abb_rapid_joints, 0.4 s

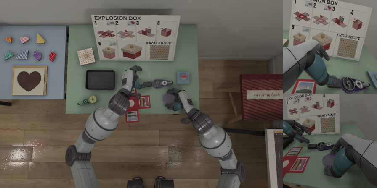R joints 61 34 -19 125 -138 77 -118, 712 -100 20, 8 63 -78, 99 -13 0, 30, tips 22 25 153, 21 97 154, 9 55 79. L joints 77 27 -31 111 31 -78 76, 835 45 57, 21 -61 -77, -95 -32 0, 42, tips 21 -15 153, 22 -101 154, 8 -54 93. Torso joints 270. Base. Camera 592 54 1317, 12 0 -99, -2 -100 0
T_ROB_R: MoveAbsJ [60.7,33.7,-18.8,125.4,-137.6,77.4,-117.8], vmax, fine, tool0;
T_ROB_R: g_MoveTo 30.3;
T_ROB_R: Set_thumb [22.2,25.1,153.3];
T_ROB_R: Set_index [21.2,96.7,154.5];
T_ROB_R: Set_middle [8.5,55.0,79.1];
T_ROB_L: MoveAbsJ [77.4,27.1,-31.4,111.2,31.2,-78.4,75.9], vmax, fine, tool0;
T_ROB_L: g_MoveTo 42.3;
T_ROB_L: Set_thumb [21.1,-15.0,153.5];
T_ROB_L: Set_index [21.6,-101.1,154.4];
T_ROB_L: Set_middle [8.3,-54.3,93.3];
Set_torso [270.0];
Set_base [0.0,0.0,0.0];

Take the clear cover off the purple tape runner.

T_ROB_R: MoveAbsJ [62.3,33.7,-18.8,125.9,-137.0,78.8,-117.0], vmax, fine, tool0;
T_ROB_R: g_MoveTo 46.4;
T_ROB_R: Set_thumb [22.1,12.5,153.4];
T_ROB_R: Set_index [21.4,105.7,154.5];
T_ROB_R: Set_middle [8.5,53.0,88.2];
T_ROB_L: g_MoveTo 42.5;
T_ROB_L: Set_thumb [20.9,-15.0,152.6];
T_ROB_L: Set_index [21.6,-101.4,154.4];
T_ROB_L: Set_middle [8.3,-54.3,93.2];
